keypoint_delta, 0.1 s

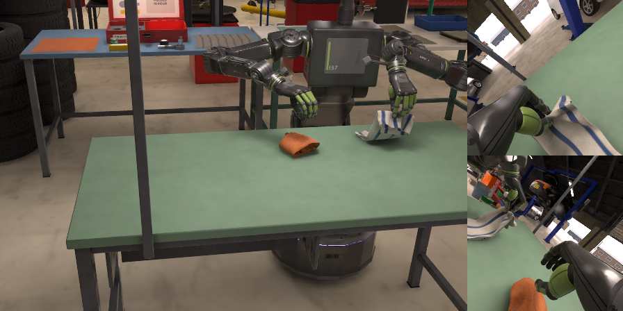R 258 605 1597, 38 87 -33, 67 -50 -55, 30, tips 15 24 124, 21 70 125, 4 69 125, -13 70 122, -28 72 109. L 561 602 1612, 1 100 -7, -14 7 99, 0, tips 16 -36 125, 22 -52 126, 3 -51 125, -13 -47 121, -28 -49 109. Base. Camera 1529, 1 43 90, 100 -1 0

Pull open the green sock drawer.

R500500500t500499500m500500500r500500500l500500500 L499474513500500497498499497t504460479i497523489m502510494r500500500l500499500 B500500500
